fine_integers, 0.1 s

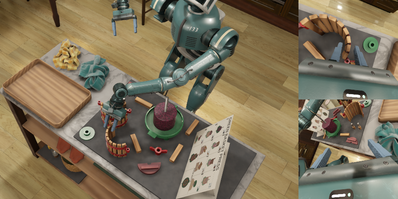R 320 -250 295, 49 64 -59, 60 -74 -31, 110. L 723 74 129, 49 12 -86, 25 -97 0, 35. Base. Camera 1269 833 1594, -44 -41 -80, -71 70 4
31951,-25025,29472,-23090,-6333,-9662,11000,72309,7395,12924,-29502,-3701,-7939,3457,0,0,0

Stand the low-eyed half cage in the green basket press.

31954,-25024,29472,-23090,-6333,-9662,11000,72307,7418,12935,-29500,-3712,-7935,222,3,1,0
